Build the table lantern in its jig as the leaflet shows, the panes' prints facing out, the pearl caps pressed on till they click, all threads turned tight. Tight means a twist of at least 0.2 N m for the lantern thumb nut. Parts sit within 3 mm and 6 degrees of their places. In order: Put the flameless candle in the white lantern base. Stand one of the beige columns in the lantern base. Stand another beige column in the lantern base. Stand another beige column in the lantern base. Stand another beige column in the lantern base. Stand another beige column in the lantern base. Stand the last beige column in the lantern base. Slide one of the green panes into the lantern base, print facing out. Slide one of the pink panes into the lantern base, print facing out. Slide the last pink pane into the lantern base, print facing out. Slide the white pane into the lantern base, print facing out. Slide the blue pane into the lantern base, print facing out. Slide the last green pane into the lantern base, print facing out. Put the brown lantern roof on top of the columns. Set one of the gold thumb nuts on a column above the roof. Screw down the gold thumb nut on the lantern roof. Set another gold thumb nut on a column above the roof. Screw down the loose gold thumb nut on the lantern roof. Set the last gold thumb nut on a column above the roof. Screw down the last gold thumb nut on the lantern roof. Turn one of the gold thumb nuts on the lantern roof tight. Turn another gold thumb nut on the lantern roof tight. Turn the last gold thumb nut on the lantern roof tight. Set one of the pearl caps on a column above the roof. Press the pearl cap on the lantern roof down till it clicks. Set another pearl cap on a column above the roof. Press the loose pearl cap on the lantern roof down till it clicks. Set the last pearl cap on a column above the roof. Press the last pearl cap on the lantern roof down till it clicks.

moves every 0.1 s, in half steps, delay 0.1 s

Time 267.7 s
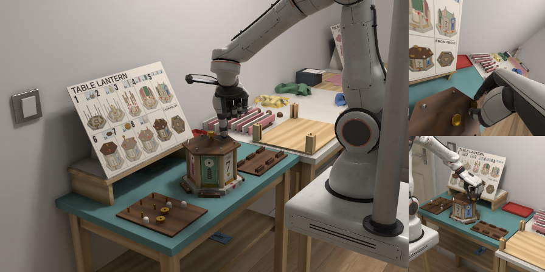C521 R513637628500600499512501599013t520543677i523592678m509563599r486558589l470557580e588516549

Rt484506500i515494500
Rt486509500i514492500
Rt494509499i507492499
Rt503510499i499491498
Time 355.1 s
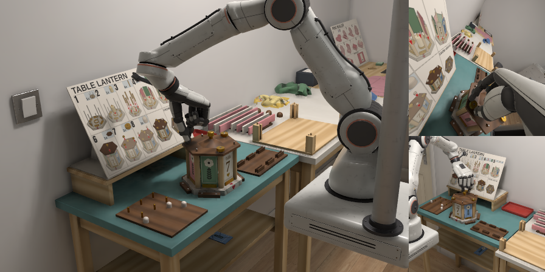C521 R483636616501600500573499568000t507553676i536580679m510563598r486559588l469558579e552531559

Rt510506499i494493497
Rt512506498i494493496
Rt513507497i494492496
Rt513508497i494491496
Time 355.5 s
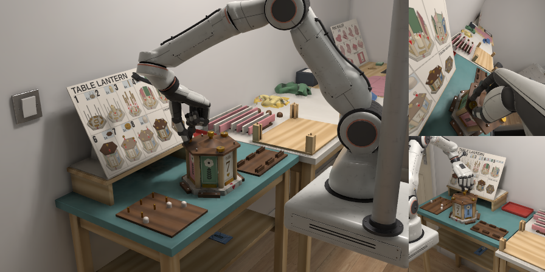C521 R484636616501600500573499568003t512549677i531584679m510563598r486559588l469558579e552531559

Rt511509497i494490497
Rt510511497
Rt504499500i497501500
Rt502496500i499503500
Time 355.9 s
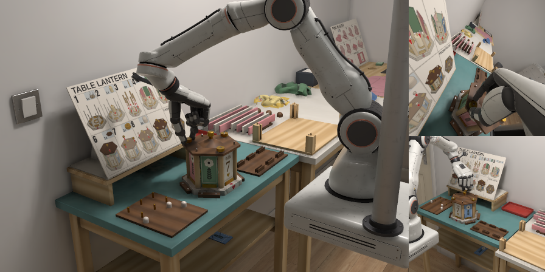C521 R484636616501600500573499568007t520546677i523586679m510563598r486559588l469558579e552531559

R502500500t501495500i500504500
Rt497497500i504503500
Rt490501500i510500500
Rt484505500i514495500
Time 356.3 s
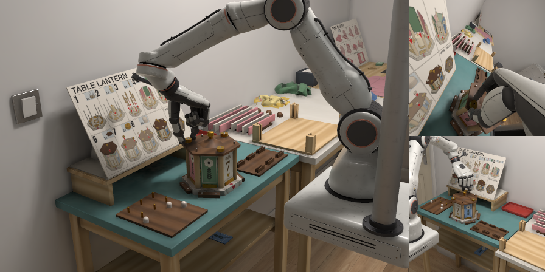C521 R483636616501600500573499568014t520542677i525590679m510563598r486559588l469558579e552531559

Rt485508500i513492500
Rt493509500i507492499
Rt502510499i500491498
Rt508511499i495489497
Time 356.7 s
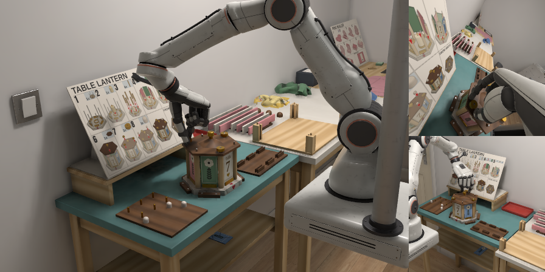C521 R483636616501600500573500568001t504550677i539582678m510563598r486559588l469558579e552531559

Rt508510498i494489497
Rt509506500i495492498
Rt510505499i495493497
Rt511505499i495493497
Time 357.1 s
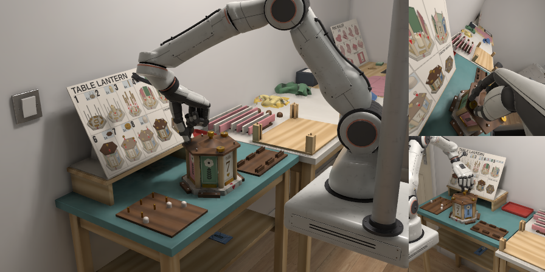C521 R483636616501600500573499568000t507553677i536580679m510563598r486559588l469558579e552531559

Rt512506498i494493497
Rt512507497i493493496
Rt513508497i493492496
Rt513509497i494491496
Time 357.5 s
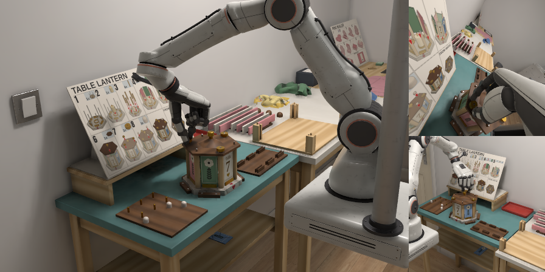C521 R483636616501600500573499568005t512548677i530585679m510563598r486559588l469558579e552531559

Rt511511497i495489497
Rt509512497
Rt502498500i498501500
Rt500495500i500504500
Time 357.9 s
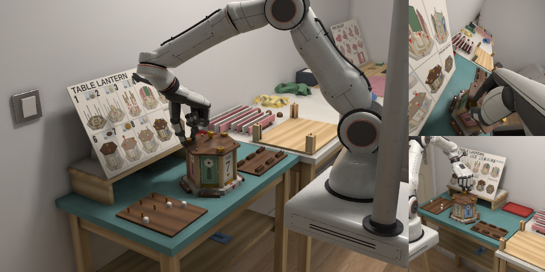C521 R484636615501600500573499568008t522546677i522587679m510563598r486559588l469558579e552531559

Rt498495499i502504499
Rt493498500i508501500
Rt486503500i513497500
Rt484508500i515493500
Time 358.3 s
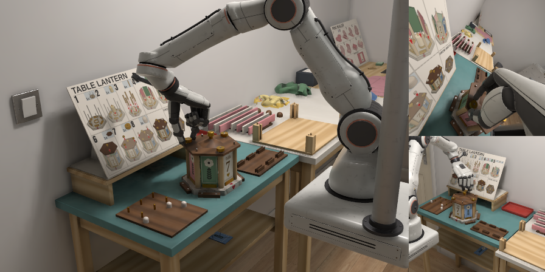C521 R483636616501600500573499568014t517541677i527590679m510563598r486559588l469558579e552531559

Rt489509500i510492500
Rt498510500i502491499
Rt506511499i496489498
Rt509511499i494489497
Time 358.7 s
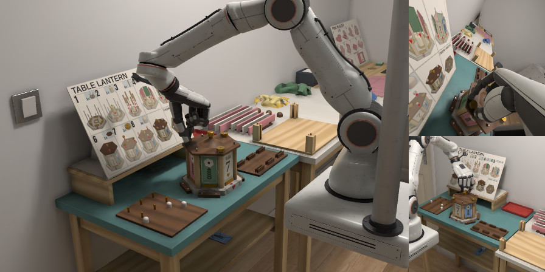C521 R483636616501600500573500568000t504551677i539582678m510563598r486559588l469558579e552531559

Rt509506499i495492497
Rt509505499i495493497
Rt510505499i495493497
Rt511506498i494493497
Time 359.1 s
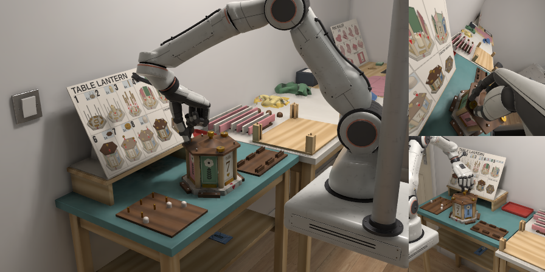C521 R483636616501600500573499568000t507552677i536581678m510563598r486559588l469558579e552531559

Rt512506498i494493497
Rt512507497i493492496
Rt512509497i494491496
Rt511510497i495490496
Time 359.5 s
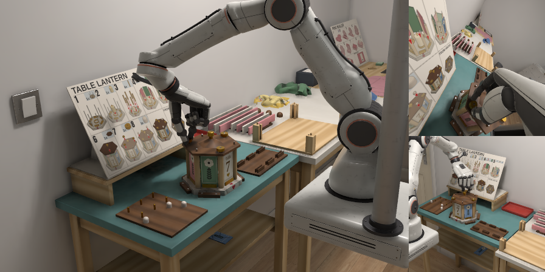C521 R484636616501600500573499568005t514548677i529585679m510563598r486559588l469558579e552531559

Ri497489497
Rt504499500i497501500
Rt502496500i499504500
Rt501496499
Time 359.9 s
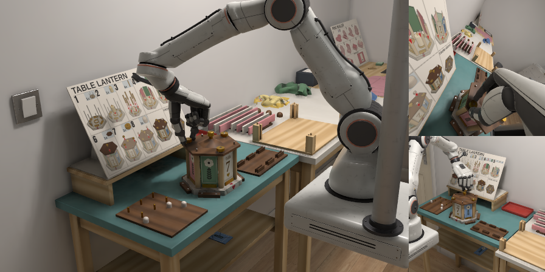C521 R483636616501600500573500568008t520546677i522587679m510563598r486559588l469558579e552531559

Rt496497499i505502499
Rt489501500i511499500
Rt484506500i515495500
Rt486508500i513492500
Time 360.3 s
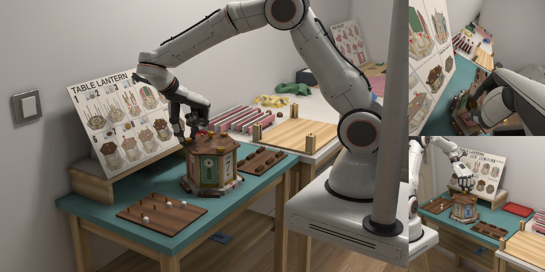C521 R483636616501600500573499568013t516542676i528590678m510563598r486559588l469558579e552531559

Rt494509500i506492500
Rt503510499i498490498
Rt508512499i494489497
Rt510507500
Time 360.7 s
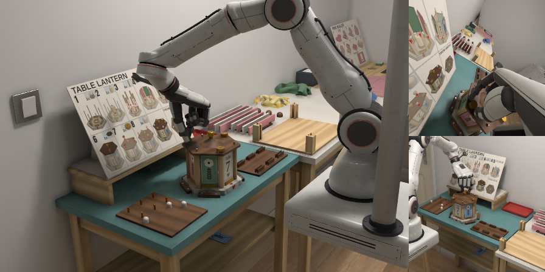C521 R483636616501600500573500568000t505552676i539581678m510563598r486559588l469558579e552531559

Ri495492498
Rt510505499i495493497
Rt511505498i494493497
Rt512506498i494493497
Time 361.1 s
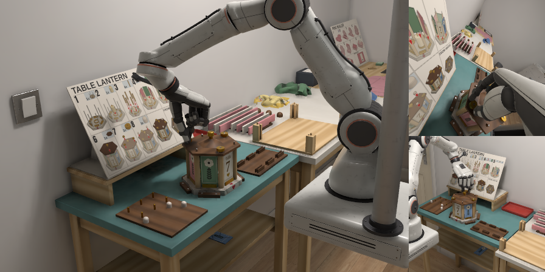C521 R483636616501600500573500568000t507552677i535581679m510563598r486559588l469558579e552531559

Rt513507497i494492496
Rt513508497i493491496
Rt513510497i494490496
Rt511511497i496489496
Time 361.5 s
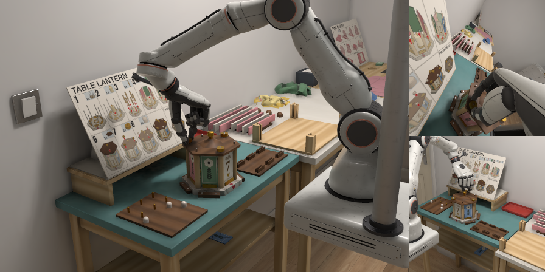C521 R484636616501600500573499568006t515547676i528586679m510563598r486559588l469558579e552531559

Rt504500500i497500500
Rt502497500i499502500
Rt500495500i499504500
Rt498496500i503502500
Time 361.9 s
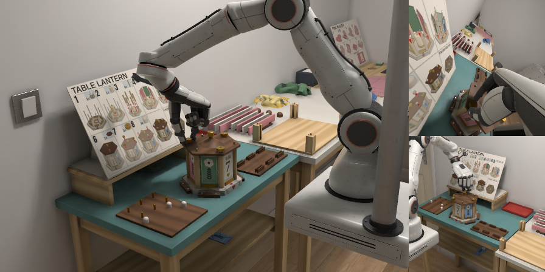C521 R483636616501600500573499568010t522544677i522589679m510563598r486559588l469558579e552531559

Rt491499500i509500500
Rt485504500i514496500
Rt484508500i514493500
Rt490509499i508492499
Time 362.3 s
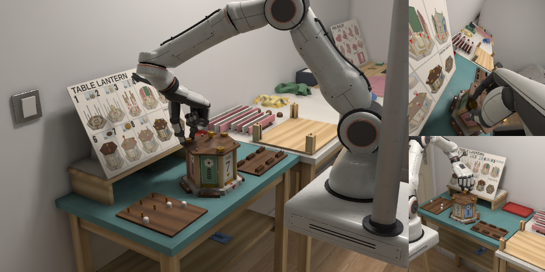C521 R483636616501600500573499568012t513543677i531589679m510563598r486559588l469558579e552531559

Rt500510499i501491498
Rt507511499i495489498
Rt509511499i494489498
Rt509506500i495493498
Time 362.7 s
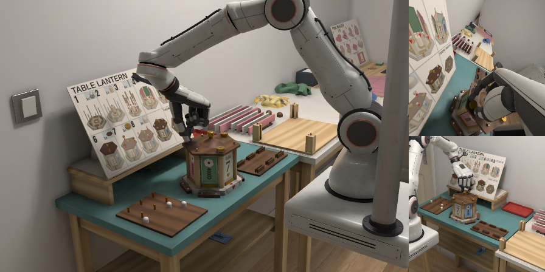C521 R483636616501600500573499568000t506554676i537579678m510563598r486559588l469558579e552531559

Rt510505499
Rt510505499i495494497
Rt511505498i494493497
Rt512506498i493493497
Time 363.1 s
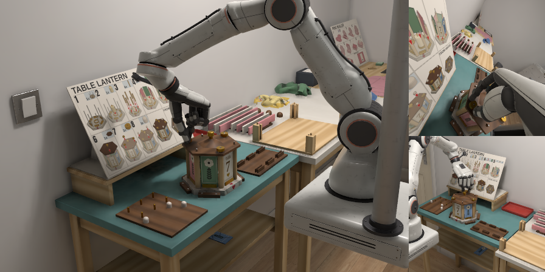C521 R483636616501600500573499568000t509551677i534582679m510563598r486559588l469558579e552531559

Rt513507497i494492496
Rt512509497i494491496
Rt511510497i495490496
Rt509511497
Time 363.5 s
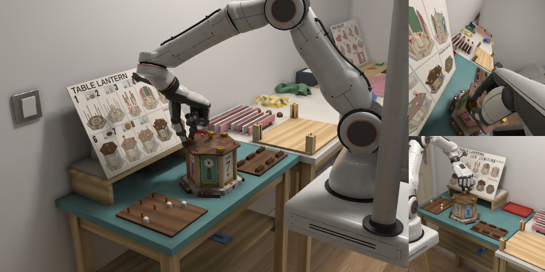C521 R484636616501600500573499568007t517547677i525586679m510563598r486559588l469558579e552531559

Rt503498500i498501500
Rt502495500i500504500
Rt500496500i501504500
Rt494498500i506502500
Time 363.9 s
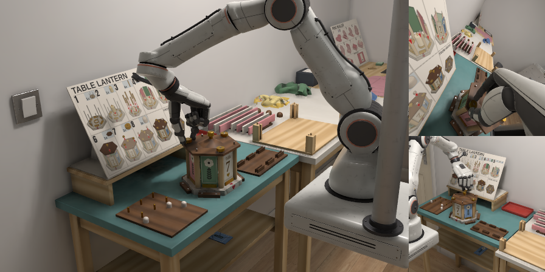C521 R483636616501600500573500568012t521543677i522589678m510563598r486559588l469558579e552531559

Rt487503500i512498500
Rt484507500i515493500
Rt488509500i511492500
Rt497509499i504492499
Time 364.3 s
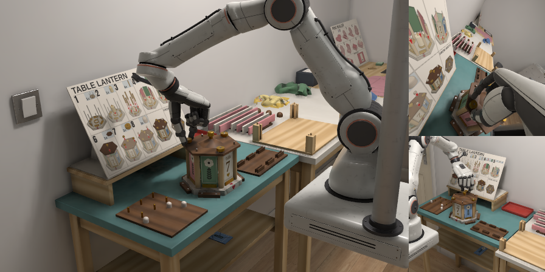C521 R483636616501600500573500568007t506546677i537586679m510563598r486559588l469558579e552531559

Rt505510499i497490498
Rt509511499i494489497
Rt510507500i495491498
Rt509506499i495492497
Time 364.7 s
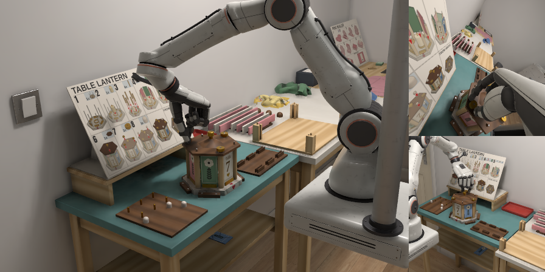C521 R483636616501600500573500568000t506553677i537580679m510563598r486559588l469558579e552531559

Rt510505499i495493497
Rt511505498i494493496
Rt513506498i494493497
Rt513507497i493492496
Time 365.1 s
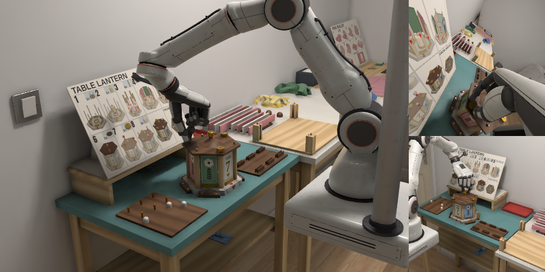C521 R483636616501600500573499568002t509550677i533583679m510563598r486559588l469558579e552531559

Rt513508497i493491496
Rt512510497i494489496
Rt509511497
Rt503499500i498500500
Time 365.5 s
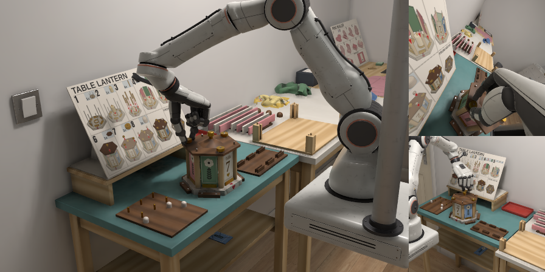C521 R484636616501600500573499568007t519546677i524586678m510563598r486559588l469558579e552531559

Rt501496500i499503500
Rt500495500i500504500
Rt497497500i504502500
Rt490500500i510500500
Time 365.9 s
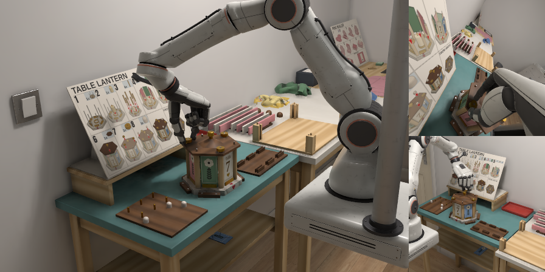C521 R483636616501600500573500568013t521542677i522590678m510563598r486559588l469558579e552531559

Rt485505500i515495500
Rt485508500i514492500
Rt492509499i507492499
Rt501510499i499491498
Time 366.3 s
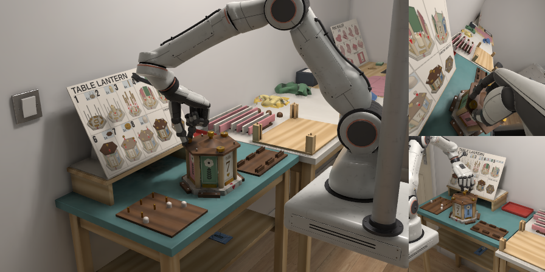C521 R483636616501600500573499568007t506546677i538586679m510563598r486559588l469558579e552531559

Rt508511499i495489497
Rt509510499i494489497
Rt509505500i495493498
Rt509505500
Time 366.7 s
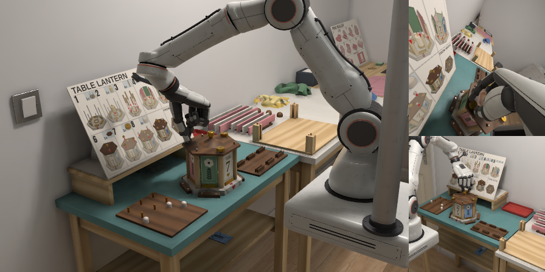C521 R483636616501600500573500568000t506554676i537579678m510563598r486559588l469558579e552531559

Rt511505499i495494497
Rt512505498i494494497
Rt513506498i493493497
Rt512507497i493492497
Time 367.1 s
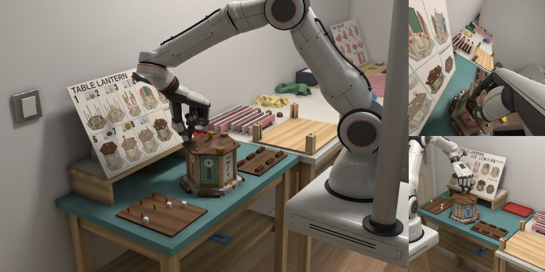C521 R483636616501600500573500568002t511550677i532583679m510563598r486559588l469558579e552531559

Rt512509497i494491497
Rt511510497i496490497
hold
Rt503497500i498502500
